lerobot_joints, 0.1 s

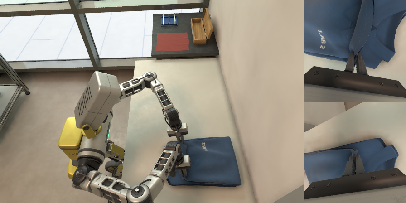R joints 113 25 -117 99 -92 77 164, 495 -133 864, 28 -22 -93, -96 -1 -29, 6. L joints 91 33 -90 101 -98 68 -23, 494 49 867, 28 -30 -91, -96 -1 -29, 8. Torso joints 297. Base. Camera 409 -516 1959, -7 62 -78, 100 4 -6
{"right_j1.pos": 112.6, "right_j2.pos": 24.7, "right_j3.pos": -117.4, "right_j4.pos": 99.4, "right_j5.pos": -92.3, "right_j6.pos": 76.7, "right_j7.pos": 163.6, "right_grip.pos": 6, "left_j1.pos": 91.0, "left_j2.pos": 33.4, "left_j3.pos": -89.9, "left_j4.pos": 101.2, "left_j5.pos": -98.0, "left_j6.pos": 68.2, "left_j7.pos": -22.5, "left_grip.pos": 8, "t1.pos": 296.7, "forward.pos": 0.0, "left.pos": 0.0, "turn_left.pos": 0.0}

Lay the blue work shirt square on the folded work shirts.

{"right_j1.pos": 112.5, "right_j2.pos": 24.7, "right_j3.pos": -117.4, "right_j4.pos": 99.1, "right_j5.pos": -92.1, "right_j6.pos": 76.8, "right_j7.pos": 163.3, "right_grip.pos": 4, "left_j1.pos": 90.8, "left_j2.pos": 33.2, "left_j3.pos": -90.1, "left_j4.pos": 100.8, "left_j5.pos": -97.6, "left_j6.pos": 68.4, "left_j7.pos": -22.8, "left_grip.pos": 5, "t1.pos": 296.4, "forward.pos": -0.2, "left.pos": 0.0, "turn_left.pos": 0.0}
